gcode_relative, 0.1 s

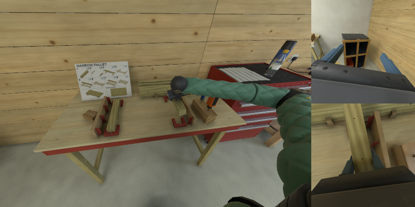R 710 -242 110, 52 -17 -84, 0 -98 20, 45. L 109 850 479, 42 91 -7, 90 -42 -10, 110. Base. Head -9 39. Camera 145 -13 551, 76 -12 -64, -16 -99 0

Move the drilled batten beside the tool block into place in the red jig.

T1 G91 G1 X0.3 Y0.3 Z-11.2 A0.0 B0.0 C0.0 S35.1
